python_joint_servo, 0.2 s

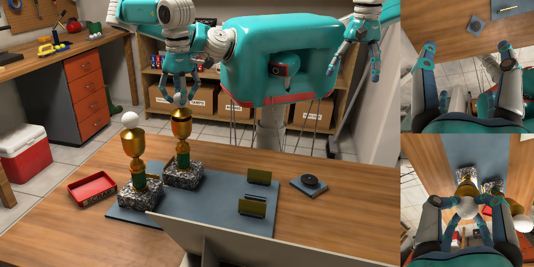R joints 55 113 -40 119 116 -94 118, 308 -463 284, -1 0 -100, -1 -100 0, 36, tips 0 -25 122, 25 0 122, 0 24 122, -24 0 122. L joints 116 26 -73 74 -65 98 -14, 418 -19 348, 0 0 -100, 0 -100 0, 126, tips 0 73 123, 73 0 123, 0 -73 123, -73 0 123. Torso joints 475. Camera 1047 -614 586, -84 23 -48, 28 96 -2
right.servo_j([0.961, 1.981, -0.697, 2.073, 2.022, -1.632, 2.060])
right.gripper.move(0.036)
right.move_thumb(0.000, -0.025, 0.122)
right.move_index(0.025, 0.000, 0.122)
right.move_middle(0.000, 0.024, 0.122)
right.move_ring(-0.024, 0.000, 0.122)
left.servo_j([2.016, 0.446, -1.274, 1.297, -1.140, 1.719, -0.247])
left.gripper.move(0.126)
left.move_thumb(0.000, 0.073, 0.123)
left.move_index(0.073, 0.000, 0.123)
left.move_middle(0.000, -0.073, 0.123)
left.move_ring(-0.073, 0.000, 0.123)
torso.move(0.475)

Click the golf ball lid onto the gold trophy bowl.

right.servo_j([0.954, 1.988, -0.704, 2.082, 2.020, -1.617, 2.058])
right.gripper.move(0.021)
right.move_thumb(0.000, 0.001, 0.107)
right.move_index(-0.011, 0.000, 0.098)
right.move_middle(0.000, -0.011, 0.098)
right.move_ring(0.011, 0.000, 0.098)
